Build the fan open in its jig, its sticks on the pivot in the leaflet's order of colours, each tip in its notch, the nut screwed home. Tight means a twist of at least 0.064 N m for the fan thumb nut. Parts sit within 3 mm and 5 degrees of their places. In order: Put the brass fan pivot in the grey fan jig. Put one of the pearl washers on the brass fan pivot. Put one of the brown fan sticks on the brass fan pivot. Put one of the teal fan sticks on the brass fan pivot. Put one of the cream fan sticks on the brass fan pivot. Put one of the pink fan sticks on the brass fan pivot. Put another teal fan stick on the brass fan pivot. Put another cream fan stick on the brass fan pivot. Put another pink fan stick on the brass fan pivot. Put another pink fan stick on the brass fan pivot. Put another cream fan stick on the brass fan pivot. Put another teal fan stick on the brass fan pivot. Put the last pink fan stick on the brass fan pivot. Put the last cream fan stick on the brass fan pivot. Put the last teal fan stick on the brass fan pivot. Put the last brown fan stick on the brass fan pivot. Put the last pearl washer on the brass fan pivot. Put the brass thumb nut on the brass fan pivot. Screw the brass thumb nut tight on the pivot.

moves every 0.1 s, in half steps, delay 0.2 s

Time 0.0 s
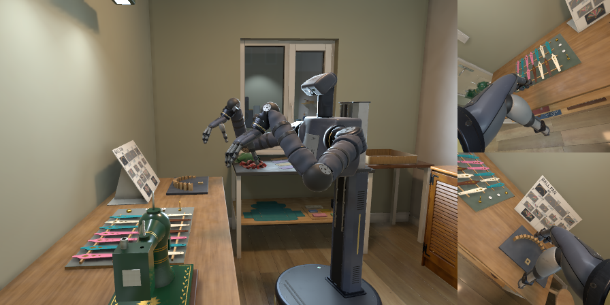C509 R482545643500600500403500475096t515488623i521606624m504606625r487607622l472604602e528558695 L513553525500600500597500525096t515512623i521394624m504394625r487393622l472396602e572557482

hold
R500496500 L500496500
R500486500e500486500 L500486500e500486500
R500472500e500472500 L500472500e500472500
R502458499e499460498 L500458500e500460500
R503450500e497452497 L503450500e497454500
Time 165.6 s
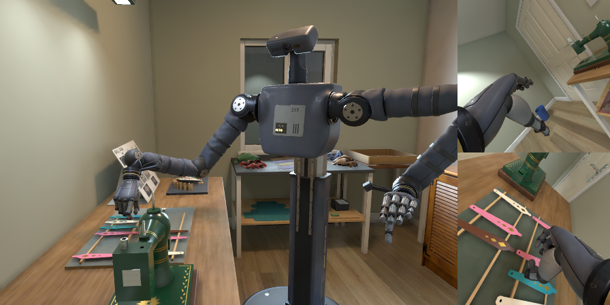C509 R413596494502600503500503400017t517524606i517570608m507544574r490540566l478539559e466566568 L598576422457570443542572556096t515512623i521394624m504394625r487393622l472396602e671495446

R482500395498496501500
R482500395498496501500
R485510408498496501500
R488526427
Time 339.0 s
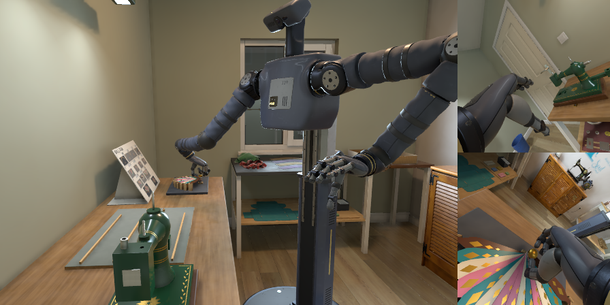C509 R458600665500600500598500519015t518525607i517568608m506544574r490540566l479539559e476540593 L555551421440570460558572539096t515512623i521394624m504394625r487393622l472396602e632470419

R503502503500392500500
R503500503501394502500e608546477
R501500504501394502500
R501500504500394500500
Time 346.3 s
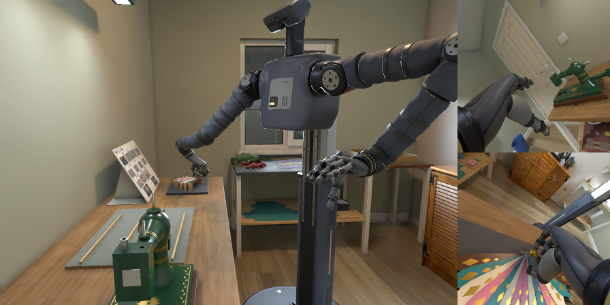C509 R458601666500600501597500474008t515531607i518562609m507545563r490543556l478541551e472534603 L555551421440570460558572538096t515512623i521394624m504394625r487393622l472396602e632470419

R498502501498544501500t504517491i498482488
R500500500498532501500t506517491
R501500502500518500500
hold
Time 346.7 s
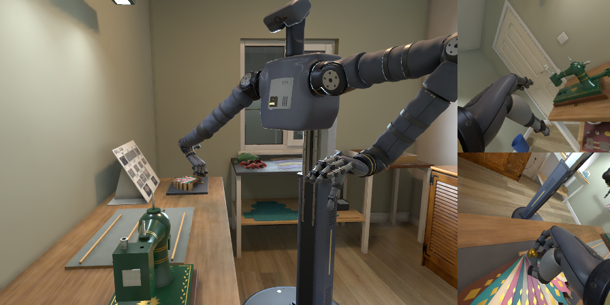C509 R457601665500600500579500439007t514531607i518561608m507545563r490543556l478541551e471528614 L556551421440570460558572538096t515512623i521394624m504394625r487393622l472396602e632470419

hold
Rt505514493i502485491
Rt502506497i500494497
Rt500499500i499500500
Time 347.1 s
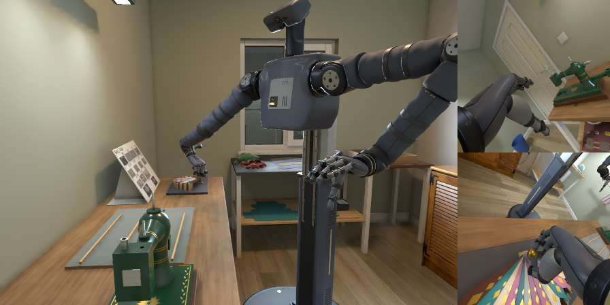C509 R457601665500600500576500435007t514531607i519561608m507545563r490543556l478541551e471527615 L555551420440570460558572539096t515512623i521394624m504394625r487393622l472396602e632470419

R501502502t500497500i499502500
Rt500496501i500503500
Rt500496500i500504500
Rt500490500i498512500m500499505r500499502l501498502
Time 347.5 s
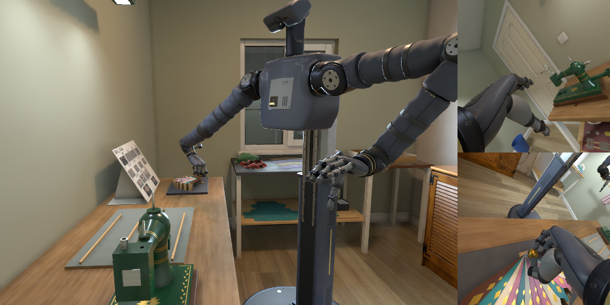C509 R457601665500600500576500435010t513529607i519563608m507545563r490543556l478541551e471527615 L556551421440570460558572538096t515512623i521394624m504394625r487393622l472396602e632470419

Rt501489501i498513500m500499506r500498506l500498505
Rt502492500i498510499m500500506r500499504l500498505
Rm500500506r500497504
Rt501499499m500500505r500498504
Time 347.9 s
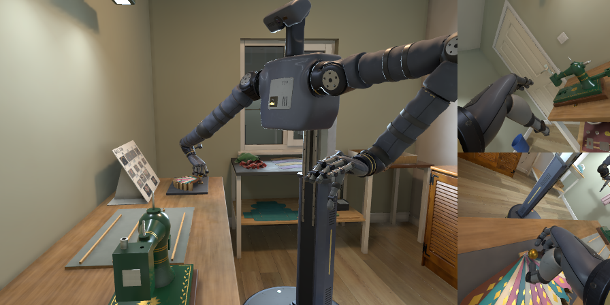C509 R457601665500600500576500435026t514518608i517575608m507544568r490541560l478539554e471527615 L555551421440570460558572538096t515512623i521394624m504394625r487393622l472396602e632470419

Rt501500499m500499504l501500502
hold
Rr500501501
R500498500r500501501l500500502
R500490500r500501501
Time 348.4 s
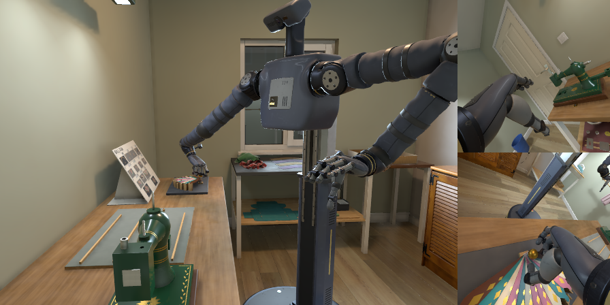C509 R457601665500600500576500435029t516517607i516578607m507543574r490539564l479539558e471527615 L555551421440570460558572538096t515512623i521394624m504394625r487393622l472396602e632470419

R499478498e486492486
R499458498r500500501e472482476
R502442496e464472470
R509434489e460468458
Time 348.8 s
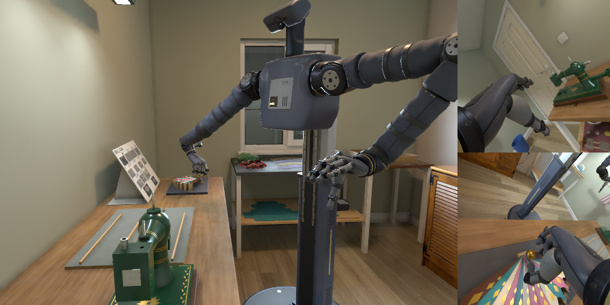C509 R457597665500600500576500435028t516517607i516578607m507543574r490540566l478539559e469526614 L556551421440570460558572538096t515512623i521394624m504394625r487393622l472396602e632470419

R520432480e458466449
R530438470e460464443
R536446465e464462441
R531462469e474470457
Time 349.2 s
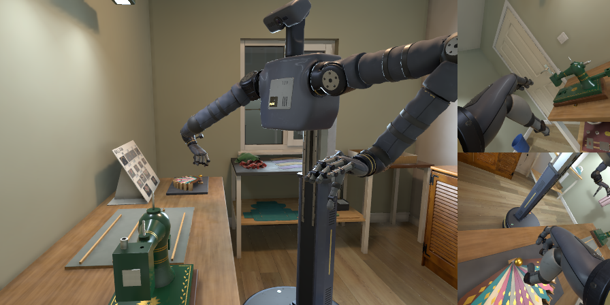C509 R460583662499600500576501435028t516517607i516578607m507543574r490540566l479539559e461520605 L555551421440570460558572538096t515512623i521394624m504394625r487393622l472396602e632470419

R520478478e485480473
R511490491e493490488
hold
hold
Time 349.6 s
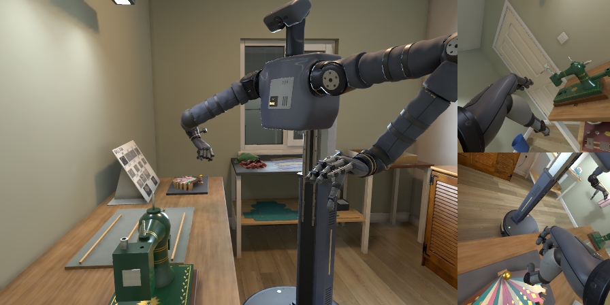C509 R466576656499600500576501435028t516517607i516578607m507543574r490540566l479539559e455513595 L556551420440570460558572539096t515512623i521394624m504394625r487393622l472396602e632470419

hold
hold
hold
hold
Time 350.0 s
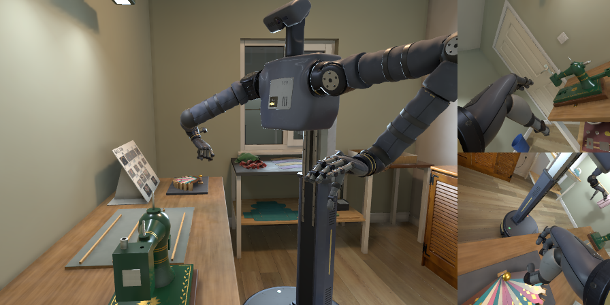C509 R466576656500600500576500435028t516517607i516578607m507543574r490540566l479539559e455513595 L555551421440570460558572538096t515512623i521394624m504394625r487393622l472396602e632470419

hold
hold
hold
hold
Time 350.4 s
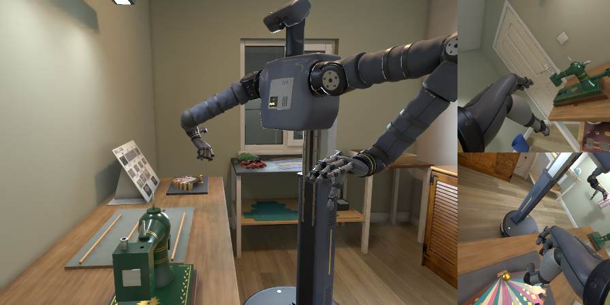C509 R466576656500600500576500435028t516517607i516578607m507543574r490540566l479539559e455513595 L555551421440570460558572538096t515512623i521394624m504394625r487393622l472396602e632470419

hold
hold
hold
hold
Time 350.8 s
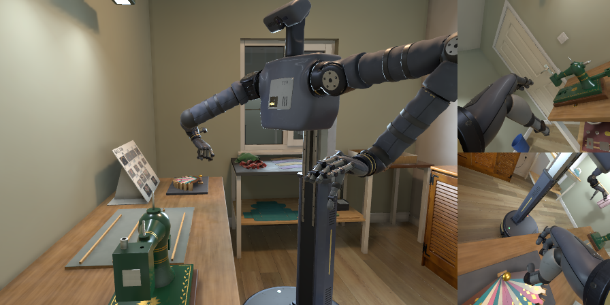C509 R466576656500600500576500435028t516517607i516578607m507543574r490540566l479539559e455513595 L555551421440570460558572538096t515512623i521394624m504394625r487393622l472396602e632470419

done
